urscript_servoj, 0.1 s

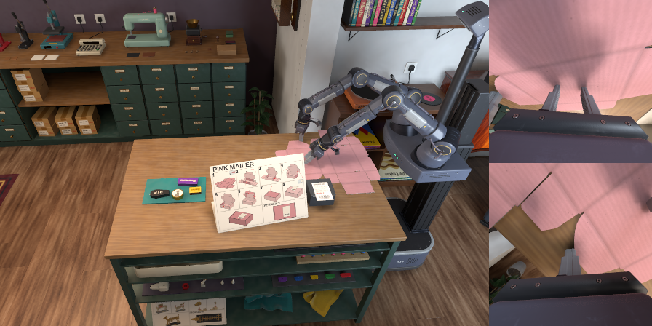R joints -7 69 -6 49 -16 65 42, 651 -158 18, -1 -1 -100, 50 86 -2, 0. L joints -31 67 -29 78 30 13 -27, 657 20 18, 51 -17 -84, 32 95 0, 40. Torso joints 559. Base. Camera 1115 1433 1249, -6 -75 -66, -100 8 1
servoj([-0.1149, 1.2068, -0.1116, 0.8467, -0.2855, 1.1392, 0.7266]) # right
rq_move(255) # right
servoj([-0.5442, 1.1675, -0.4997, 1.3681, 0.5300, 0.2232, -0.4712]) # left
rq_move(162) # left
set_torso([0.559])
set_base([0.000, 0.000, 0.0000])

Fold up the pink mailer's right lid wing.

servoj([-0.1217, 1.1775, -0.0956, 0.8612, -0.2695, 1.1387, 0.7246]) # right
servoj([-0.5341, 1.1852, -0.4917, 1.3562, 0.5296, 0.2299, -0.4743]) # left
set_base([0.000, 0.000, -0.0003])
